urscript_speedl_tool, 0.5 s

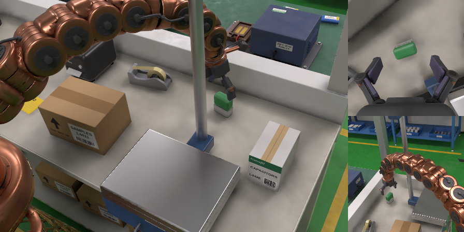R 81 809 907, 18 98 9, 47 0 -88, 96. Camera 919, -6 71 70, 100 8 0

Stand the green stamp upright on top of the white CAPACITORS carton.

speedl(in_tool([-0.008, -0.004, 0.105, 0.00, 0.00, 0.00]), a=5)
rq_move(27)
